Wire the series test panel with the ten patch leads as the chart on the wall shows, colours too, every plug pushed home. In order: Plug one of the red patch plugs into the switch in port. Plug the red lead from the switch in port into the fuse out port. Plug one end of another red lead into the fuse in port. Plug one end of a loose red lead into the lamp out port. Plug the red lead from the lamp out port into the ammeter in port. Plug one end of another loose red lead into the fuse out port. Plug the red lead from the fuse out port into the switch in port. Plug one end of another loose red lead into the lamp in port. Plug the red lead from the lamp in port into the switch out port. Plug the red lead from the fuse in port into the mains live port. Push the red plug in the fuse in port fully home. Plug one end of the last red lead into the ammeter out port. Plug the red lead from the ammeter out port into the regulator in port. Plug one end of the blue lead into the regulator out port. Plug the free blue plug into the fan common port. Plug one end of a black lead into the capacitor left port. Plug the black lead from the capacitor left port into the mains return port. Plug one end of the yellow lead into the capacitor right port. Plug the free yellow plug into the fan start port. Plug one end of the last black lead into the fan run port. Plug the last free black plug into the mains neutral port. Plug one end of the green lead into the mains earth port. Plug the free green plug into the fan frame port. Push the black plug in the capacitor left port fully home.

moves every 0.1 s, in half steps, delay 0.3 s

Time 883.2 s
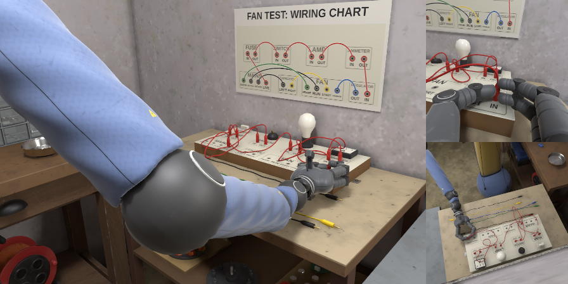C519 R583612502558508581582496443004t500486658i515512659m485513660e490552345

Rm500504501
R499498498t500501500
Rt500501500
Rm500502501
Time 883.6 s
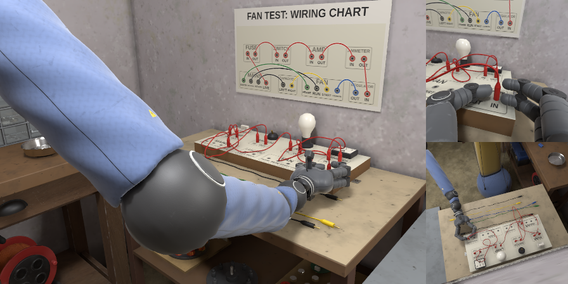C519 R582612502558508581582496443016t500480659i515519660m485519659e490552345

hold
Rm500501501
R495498494
R490496488m500500501
R479490475e501490476
R471482462e501482460
R467464455495500504500t500493500i500506500m500505500e512460440
